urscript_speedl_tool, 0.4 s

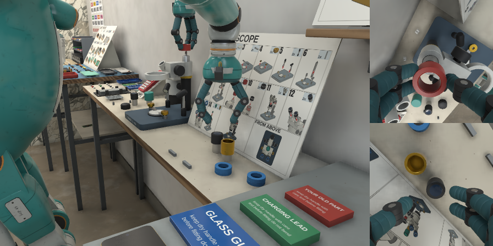R 87 212 693, 0 100 -1, -99 0 17, 44, tips 0 -32 145, 12 30 146, -12 30 146. L -1 61 1020, 2 100 2, -56 2 -83, 30, tips 0 23 144, 12 -23 146, -12 -24 146. Base. Camera 305, 0 31 95, 100 0 0

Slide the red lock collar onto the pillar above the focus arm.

speedl(in_tool([0.000, 0.000, 0.000, 0.00, 0.00, 0.00]), a=5) # right
rq_move(165) # right
set_thumb([0.000, 0.000, 0.000]) # right
set_index([0.000, 0.000, 0.000]) # right
set_middle([0.000, 0.000, 0.000]) # right
speedl(in_tool([0.010, 0.002, 0.040, 0.00, 0.00, 0.00]), a=5) # left
rq_move(225) # left
set_thumb([0.000, 0.000, 0.000]) # left
set_index([0.000, 0.003, -0.001]) # left
set_middle([0.000, 0.000, 0.000]) # left
set_base([0.000, 0.000, 0.000])
